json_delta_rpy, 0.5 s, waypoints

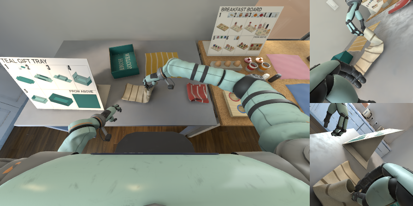R 444 38 892, 1 19 -98, 8 98 19, 0, tips 14 36 103, 17 48 105, 3 45 104. L 277 205 868, 17 -6 -98, -92 34 -18, 36, tips 13 -15 104, 18 -64 105, 3 -64 105. Base. Head 0 60. Camera 94 1 1403, 43 0 -90, 0 -100 0

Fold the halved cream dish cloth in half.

{"right": {"position": {"x": 3.8, "y": 45.4, "z": -10.3}, "rotation": {"roll": -8.9, "pitch": 0.8, "yaw": -1.2}, "thumb": {"thumb_x": 3.0, "thumb_y": 26.6, "thumb_z": -15.0}, "index": {"index_x": -1.2, "index_y": -22.1, "index_z": -11.2}, "middle": {"middle_x": 1.0, "middle_y": -9.1, "middle_z": -4.9}}, "left": {"position": {"x": -0.4, "y": -0.4, "z": 0.2}, "grip": 0.45, "thumb": {"thumb_x": 0.1, "thumb_y": 0.1, "thumb_z": 0.0}, "index": {"index_x": -0.1, "index_y": 0.9, "index_z": 0.0}, "middle": {"middle_x": 0.0, "middle_y": 0.9, "middle_z": -0.1}}, "base": {"forward": 0.1, "left": 0.2, "turn_left": 0.0}}
